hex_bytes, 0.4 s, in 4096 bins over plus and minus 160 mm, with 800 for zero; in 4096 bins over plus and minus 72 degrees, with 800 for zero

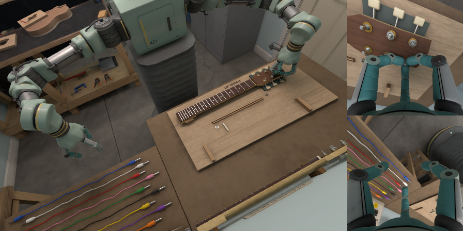R -445 574 244, 0 100 0, 70 0 71, 80, tips 0 -48 147, 42 24 147, -42 24 147. L 433 687 628, -6 100 0, 31 2 95, 8, tips 0 12 132, 10 -5 132, -11 -7 132. Base. Camera 739, -14 84 52, 99 16 0

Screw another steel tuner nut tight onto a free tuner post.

8008008008008008007038008008008008008008008008007F680180C8037FCD7FFFF8008008007F28057FF81080E801800800800
